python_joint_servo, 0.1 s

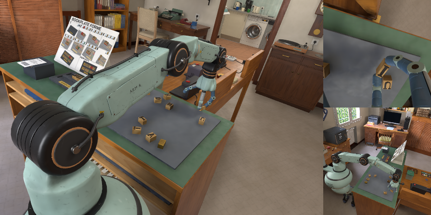R joints 93 70 34 8 77 99, -59 -710 920, 0 0 -100, -97 25 0, 93, tips 0 -111 126, 23 13 147, -23 12 147. Torso joints 276. Base. Camera -349 177 1412, 42 -75 -51, -82 -56 14
arm.servo_j([1.626, 1.225, 0.586, 0.139, 1.335, 1.735])
arm.gripper.move(0.093)
arm.move_thumb(0.000, -0.111, 0.126)
arm.move_index(0.023, 0.013, 0.147)
arm.move_middle(-0.023, 0.012, 0.147)
torso.move(0.276)
base.move(0.000, 0.000, 0.000)

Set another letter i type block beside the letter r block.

arm.servo_j([1.560, 1.065, 0.841, 0.143, 1.225, 1.769])
arm.gripper.move(0.078)
arm.move_index(0.015, 0.012, 0.145)
arm.move_middle(-0.015, 0.012, 0.145)
